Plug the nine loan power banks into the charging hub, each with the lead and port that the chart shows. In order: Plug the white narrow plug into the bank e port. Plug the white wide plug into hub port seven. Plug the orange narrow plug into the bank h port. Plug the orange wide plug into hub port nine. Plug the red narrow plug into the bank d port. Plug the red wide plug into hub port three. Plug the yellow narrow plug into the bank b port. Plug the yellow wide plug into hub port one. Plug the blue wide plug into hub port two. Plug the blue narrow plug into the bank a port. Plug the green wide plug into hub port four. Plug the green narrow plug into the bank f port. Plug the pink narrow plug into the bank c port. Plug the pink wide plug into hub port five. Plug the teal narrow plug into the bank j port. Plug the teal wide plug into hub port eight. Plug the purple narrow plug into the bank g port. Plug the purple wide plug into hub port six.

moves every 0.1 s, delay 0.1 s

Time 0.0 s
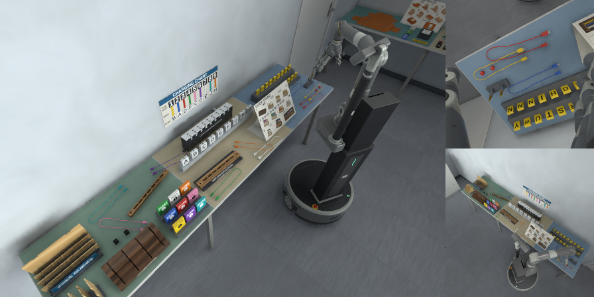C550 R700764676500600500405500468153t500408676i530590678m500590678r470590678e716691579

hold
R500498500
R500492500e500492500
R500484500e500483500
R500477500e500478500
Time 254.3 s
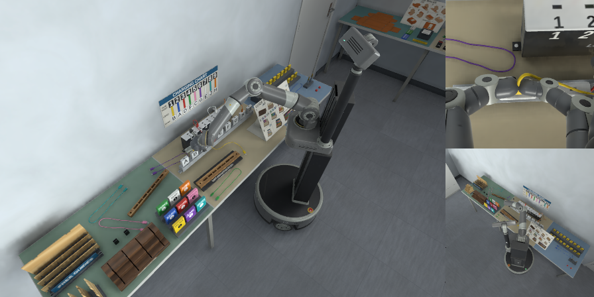C550 R451826531457579544572501569000t500486657i530597675m500508659r470604673e546726559

R502512499r500499500
R502513499r500496502
R501511499r500501499
R502511499
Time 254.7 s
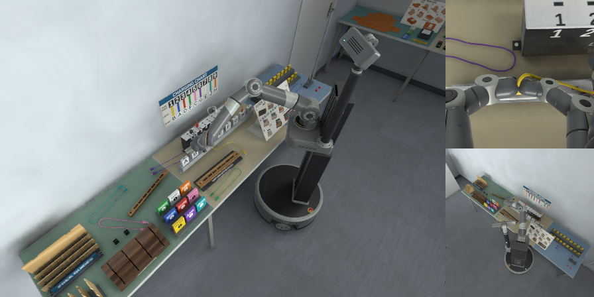C550 R451827531457579544572501569000t500487657i530595676m500508659r470600675e546727559

hold
R502511499500500499500
hold
hold
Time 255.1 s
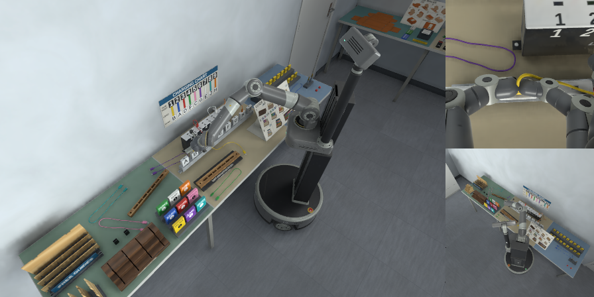C550 R451827531457578545573501569000t500487657i530595676m500508659r470603673e546727559

R502505499t500511494i500503499m500483489r500504498
R502501499t500503497i500513493m500494495r500508494
R501500499t500494501i500521488m500507500r500515489
Rt500491502i500526483m500512502r500512491
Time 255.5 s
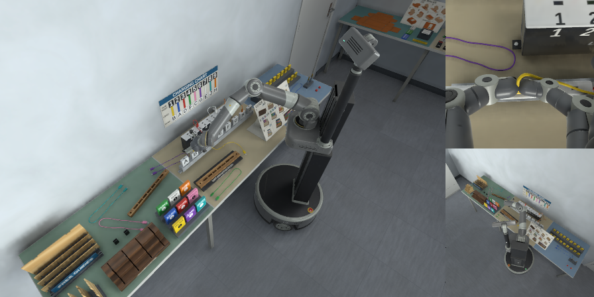C550 R451827531457579544573500569000t500486657i530601673m500508658r470607671e546727559

R501498500t500491502m500513502r500513490
R500496501t500494501i500510492m500511502r500510492
R500497501t500498500m500504500
Ri500501499m500499500
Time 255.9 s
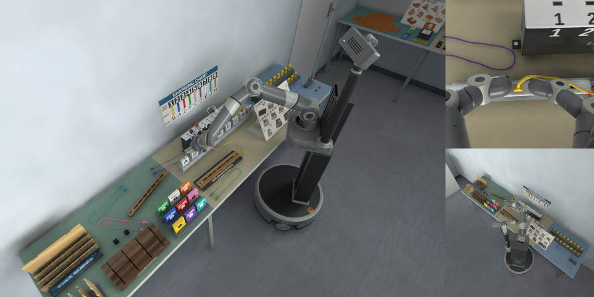C550 R452826531458579544572500569020t500478658i530623658m500521660r470623659e546726559

R500500500i500502498m500498500
Ri500503497
hold
R501499499t500496500m500504500
R507492493t500495500m500505500
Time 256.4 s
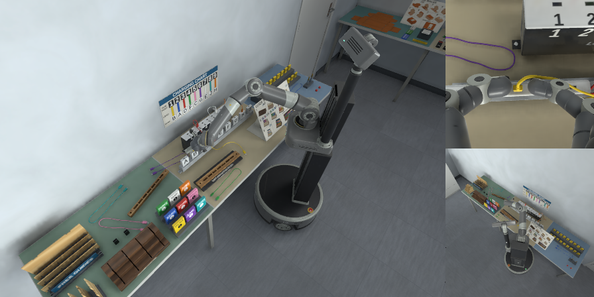C550 R452826531458579544573500569019t500478658i530622659m500520660r470625657e546726559

R515485485t500495500
R526478479499500499500e510479497
R536477478497500497500e513474503
R545483488492499492500e517472519
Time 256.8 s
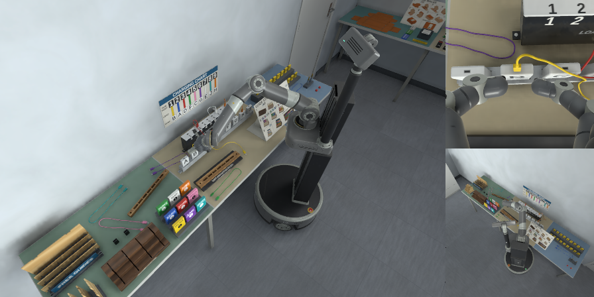C550 R460819524458580543572501569028t500473658i530622659m500525660r470625657e549720558

R551494500486498486500e519476537
R551506512483497483500e518486552
R549513519481498481500e517498560
R547517522479500481500
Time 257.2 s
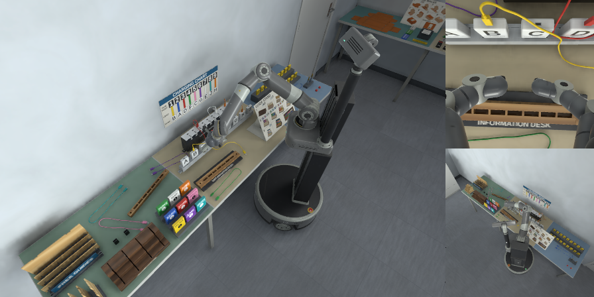C550 R482818524473593524570501572029t500473658i530622659m500525660r470625657e557710572

R546518523478501481500
R547518523478504482500
R548519523478508482500e523527563
R549519522480512483500e526528558
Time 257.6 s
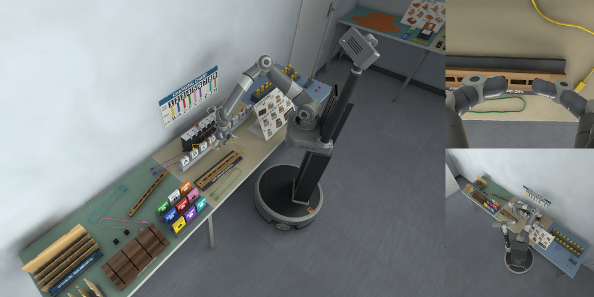C550 R503826533498600494574505568029t500473658i530622659m500525660r470625657e565714598

R549520523483516484500e530524550
R550520522487520485500e532517541
R550521521491522486500e533511535
R547524520494522488500
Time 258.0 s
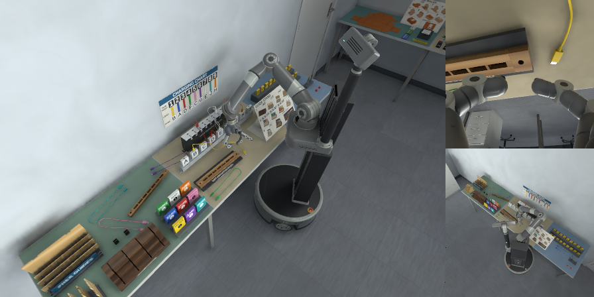C550 R525835542514594470589501545029t500473658i530622659m500525660r470625657e578723620

R541527517495520490500
R526528511497514493500
R513527506499508496500
R504517502
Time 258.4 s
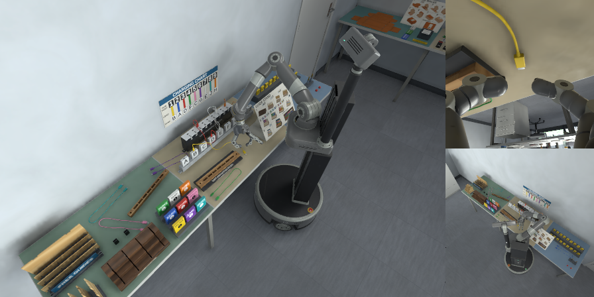C550 R540846548517590460597491521029t500473658i530622659m500525660r470625657e589727629

hold
hold
hold
hold
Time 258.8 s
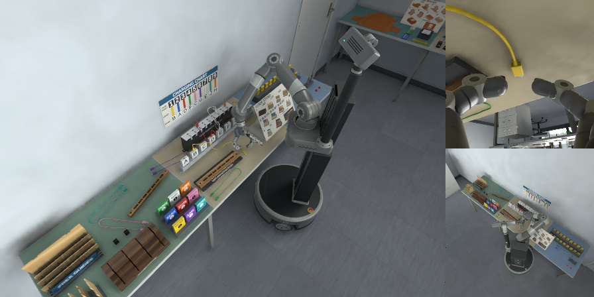C550 R541849548517590460598490520029t500473658i530622659m500525660r470625657e588729630

R500505500t500502500m500498500
R500511500
R500513500501500500500
R500513500
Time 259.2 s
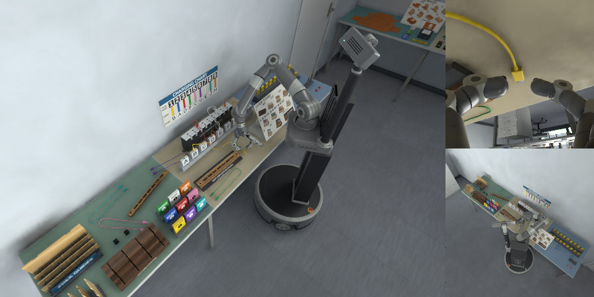C550 R541852548517590460598490520026t500474658i530622659m500523660r470625657e587730630

R500511499501501501500
R500509500
R500506500
R500504500
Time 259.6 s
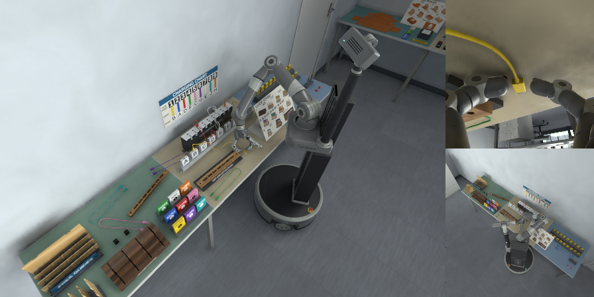C550 R541857548516591461598491519025t500475658i530622659m500523660r470625657e585732629

hold
Rt500499501
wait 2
Rt500503501i500503497m500495500
Rt500504501
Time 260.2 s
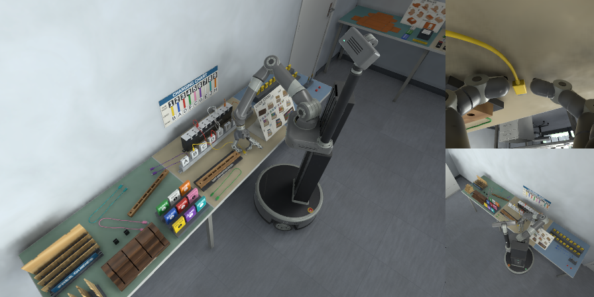C550 R541857548516591461598491519024t500476657i530622659m500523660r470625657e585733629

Rm500495500
Rt500503501i500503497m500495500
Rt500503501m500495500
Rm500495500
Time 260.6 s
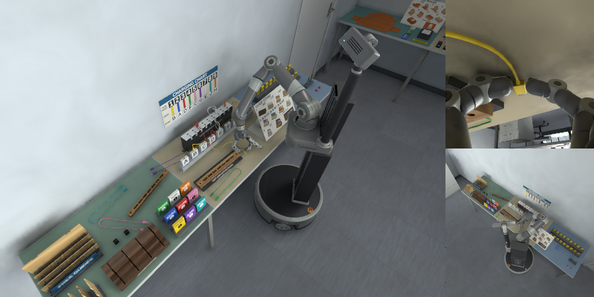C550 R540857548516591461598491519014t500480657i530621660m500517660r470625657e585733629

Rt500503501m500495500
Rt500503501m500495500
Rt500501499i500503497m500495497r500499501
Rt500506496i500500499m500487492r500496503
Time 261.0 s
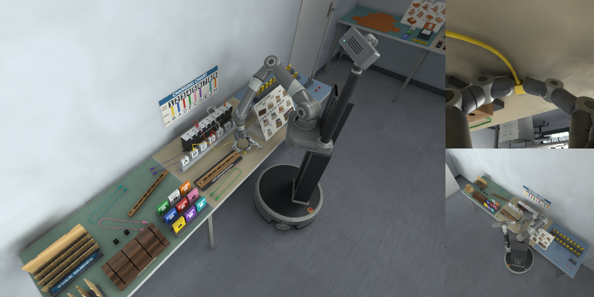C550 R540857548515591461598491519009t500481658i530621660m500514662r470625657e585733629

Rt500511493i500496503m500480486r500492506
Rt500512493i500494505m500479486r500492507
Rt500514493i500493505m500478486r500492506
Rt500514492i500492506r500492506
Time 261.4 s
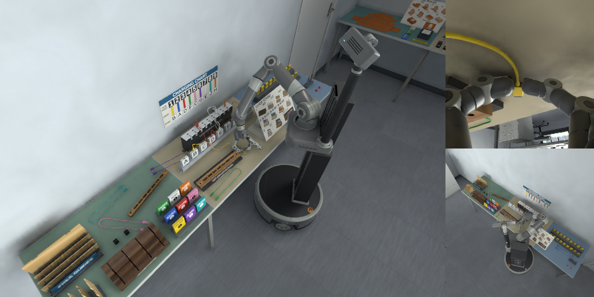C550 R541857548516591461598491519008t500481658i530617664m500512660r470618663e585733629

Ri500492506r500492506
Rr500497502
Ri500492506
R500495500500499501500
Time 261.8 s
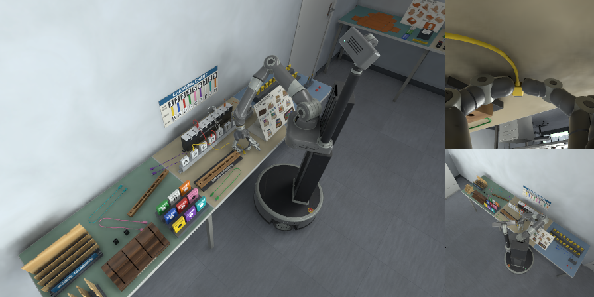C550 R541857548517591462598490519008t500481658i530616665m500512660r470607671e584733629

R498482499501498501500
R495468498505495503500e503472489
R491456496512489505500t500511493i500497502m500484490r500502498e496455473
R487451494517484507500t500512493m500483490e492445459
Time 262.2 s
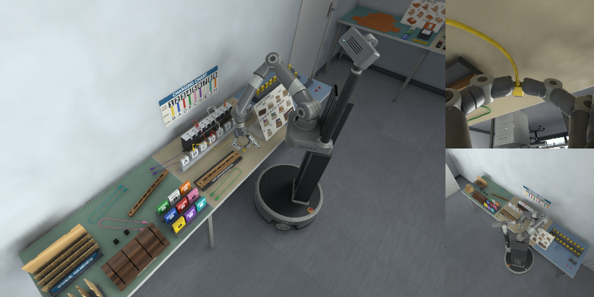C550 R539847548516593468597492524008t500481658i530609670m500512660r470605672e585726626

R485452493520482508500t500513492i500499500m500481488r500503498e492445451
R485454493521482508500t500514491m500479487e495450449
R485454494521483508500e498456449
R484453493521483508500i500496502
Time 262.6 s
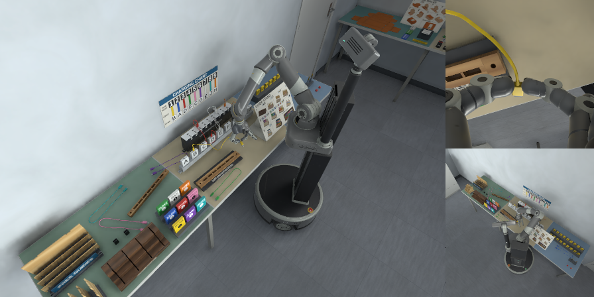C550 R533826546508600500588493547008t500481658i530607671m500512660r470603673e583703607

R483452493521483509500i500494504
R479452493521484509500
R473453492522485508500e500481457
R464459490522487507500i500499500
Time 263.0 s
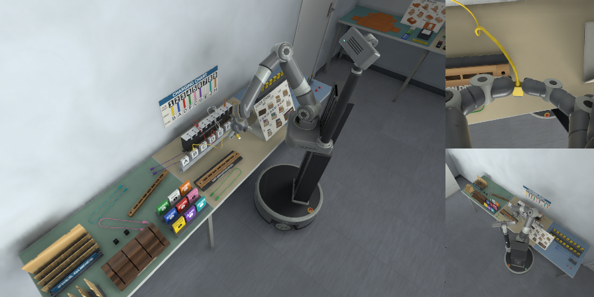C550 R524805544491595531576486564008t500481658i530602674m500512660r470604673e585687586

R455469489521488507500i500502499
R449478487520490507500i500501499e469513464
R447487487521491507500i500499500e463522464
R446492488522491508500i500500499e462527462
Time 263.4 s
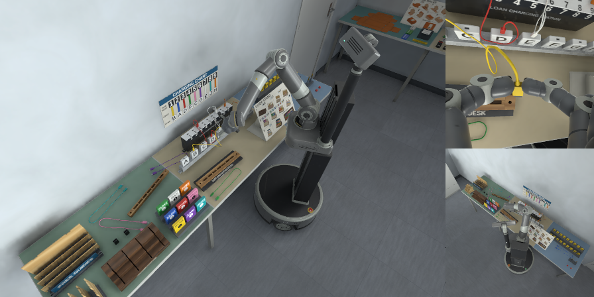C550 R504792539475579556566472570008t500481658i530602673m500512660r470604673e577687570

R444493487523491508500i500498501e464530461
R444493487523490508500i500496502e467533461
R444494488523490508500e470536463
R443494488521491507500e473538467
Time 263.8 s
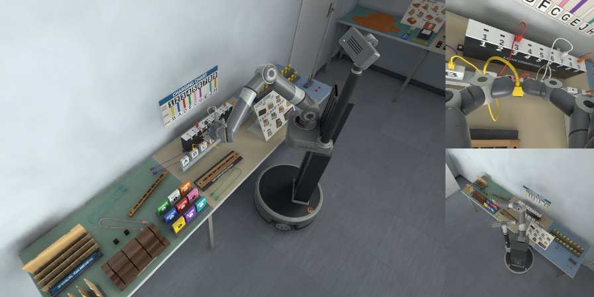C550 R479787534460554574560455566008t500481658i530599675m500512660r470604673e562700553

R443494489517493506500e476539473
R445493490512494505500e479539479
R448493490506496503500e483537484
R452498500499498504500e485532493
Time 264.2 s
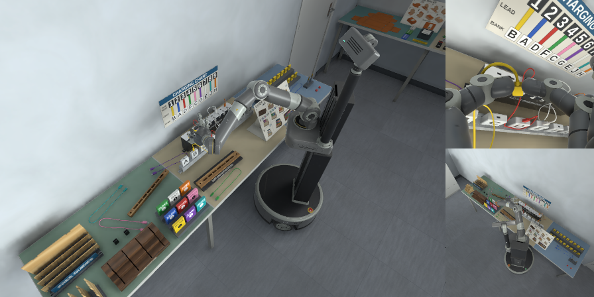C550 R454783529451534580558445559008t500481658i530597676m500512660r470604673e551717541

R458510518493499508500
R462520535488498512500
R464523541484498515500
R473523542482498516500
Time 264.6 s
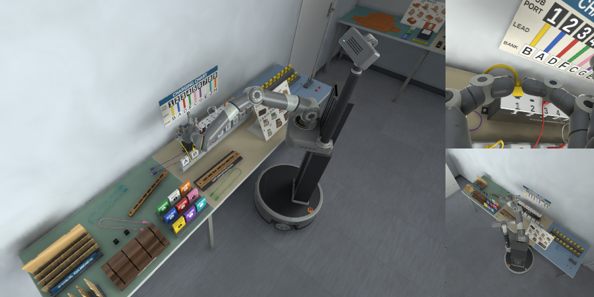C550 R436788538446537576565460565008t500481658i530597676m500512660r470604673e546728542

R490524543482498516500e504488548
R508524543484499514500e509482550
R520525539486499512500e513480545
R522526529489499509500
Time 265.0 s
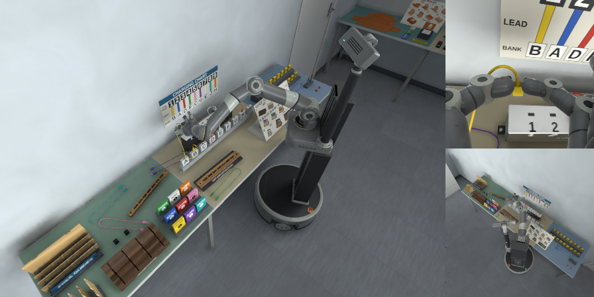C550 R434797555437541566570493572008t500481658i530597676m500512660r470604673e547724560

R517526519
R509521510498500501500
R503511504i500498500m500481489
Rt500511495i500497501m500484491r500502498
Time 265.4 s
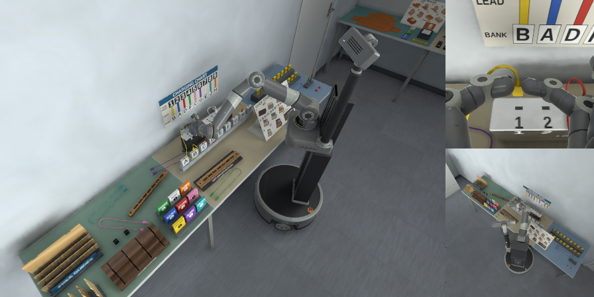C550 R440807562433542562569503572008t500481658i530597676m500512660r470604673e550721569

Rt500508496i500497501m500488494
Rr500503498
hold
R500500500
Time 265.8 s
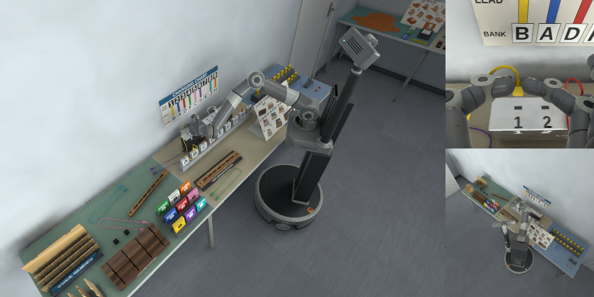C550 R440807562434542562569503572008t500482658i530594677m500513661r470603674e550721569

Ri500512494r500505497
Ri500513493r500505497
Ri500513493r500505497
Ri500513492r500505497
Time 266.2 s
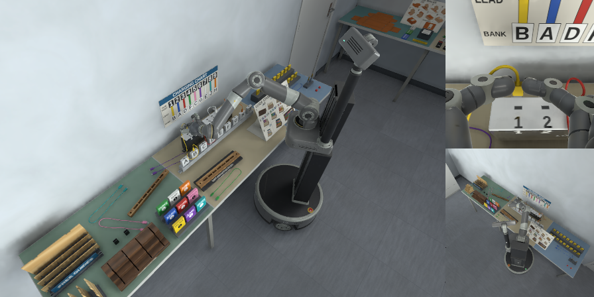C550 R440807562434542562569503572008t500482658i530604672m500513661r470607671e550721569

Ri500512492r500505497
Ri500512491r500505497
Ri500512491r500505496
Ri500509493r500505496
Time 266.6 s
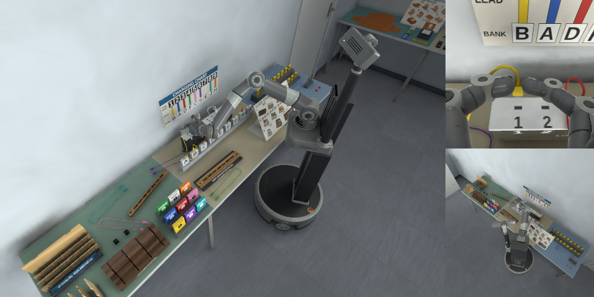C550 R440807562434542562569503572008t500482658i530618663m500513661r470612668e550721569

hold
hold
R501509500501501500500
R501518499
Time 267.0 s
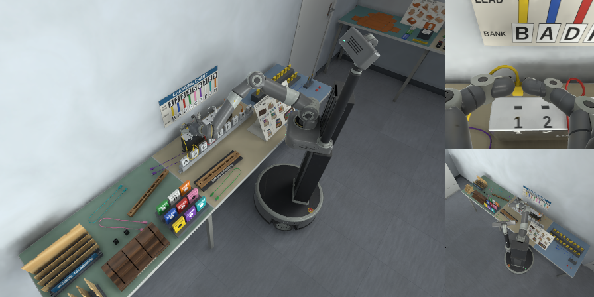C550 R440807562434542562569503572008t500482658i530625657m500513661r470616664e550721569

R501522499501501500500
R501520500501502501500
R501514499501501501500e494514498
R500507499e497508501
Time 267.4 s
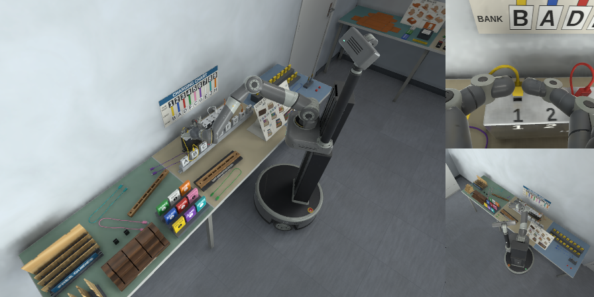C550 R440816562435541564571502571008t500482658i530625657m500513661r470616664e547727567

R500503502
R500503501
R500504500
R500505500
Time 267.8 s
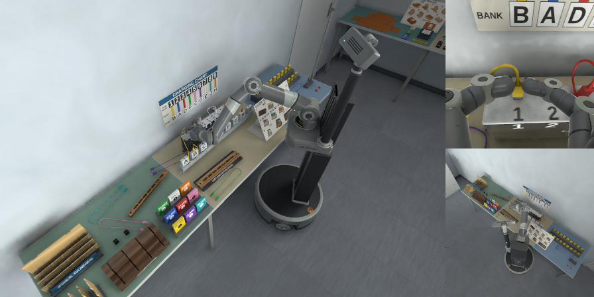C550 R440818562435540564571502571008t500482658i530625657m500513661r470616664e546729567

R501505500
Ri500503497r500509492
Rr500510492
Rr500511490
